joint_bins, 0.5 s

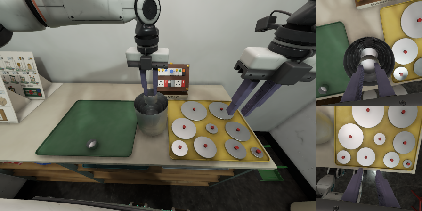R joints 123 50 -97 113 -64 98 -117, 380 -210 268, 0 0 -100, 0 -100 0, 32. L joints 117 19 -106 82 116 -87 59, 490 74 226, 0 0 -100, 0 -100 0, 27. Torso joints 355. Base. Head 6 46. Camera 150 8 505, 69 7 -72, 10 -100 0

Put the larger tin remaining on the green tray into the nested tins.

128 128 128 128 128 128 128 64 108 131 117 142 110 153 136 57 129 128 128 128 128 128
